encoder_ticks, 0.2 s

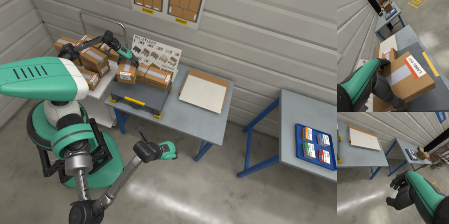R joints 99 103 -49 116 -84 88 -160, 403 -440 365, 0 1 -100, 100 -8 0, 30, tips 15 24 125, 21 70 125, 4 70 125, -12 70 122, -28 72 109. L joints 66 64 -28 115 83 -84 5, 510 239 261, 0 0 -100, -81 58 0, 96, tips 15 15 121, 21 -112 120, 4 -111 124, -13 -111 119, -28 -104 102. Torso joints 166. Base. Camera 220 -626 1160, 34 39 -85, 86 -50 11
3170,3224,1494,3371,1090,3044,230,30,15,24,125,21,70,125,4,70,125,-12,70,122,-28,72,109,2795,2777,1727,3357,2992,1093,2107,96,15,15,121,21,-112,120,4,-111,124,-13,-111,119,-28,-104,102,166,0,0,2048

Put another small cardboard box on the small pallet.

3170,3225,1493,3371,1092,3042,229,31,15,25,125,21,70,125,4,69,125,-12,70,122,-28,72,109,2844,2672,1674,3339,2958,1070,2090,96,10,-2,124,21,-98,125,4,-95,125,-12,-102,122,-28,-104,102,166,0,0,2048
